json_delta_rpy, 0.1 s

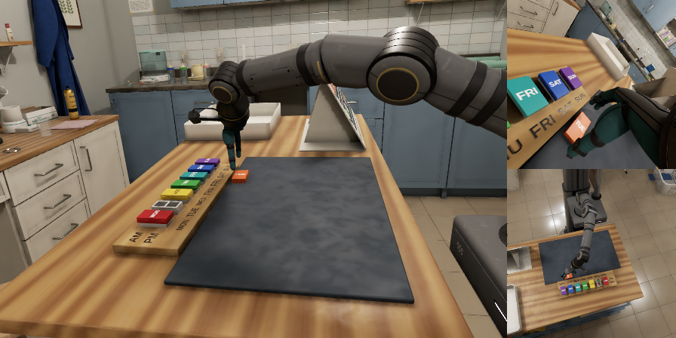R 611 -249 61, 0 0 -100, 14 -99 0, 76, tips 12 -5 105, 20 83 105, 5 83 105. Base. Camera 418 549 332, 17 -92 -34, -99 -16 -6

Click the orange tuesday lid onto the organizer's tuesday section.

{"arm": {"position": {"x": -0.9, "y": -1.5, "z": -4.4}, "rotation": {"roll": 0.0, "pitch": 0.0, "yaw": -0.4}}}
